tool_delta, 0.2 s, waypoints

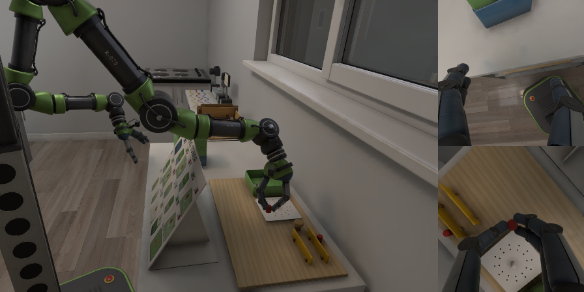R 189 538 748, -17 92 -36, -90 0 43, 8, tips 0 -13 145, 12 12 147, -12 12 146. L -329 565 1169, 52 84 13, -7 19 -98, 126, tips 0 75 145, 12 -74 147, -12 -74 147. Base. Camera 1513, 2 41 91, 100 -5 0

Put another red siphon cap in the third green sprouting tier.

R512516430501498497492t500513495i500489496m500491496 L500500500500500500500 B500500500
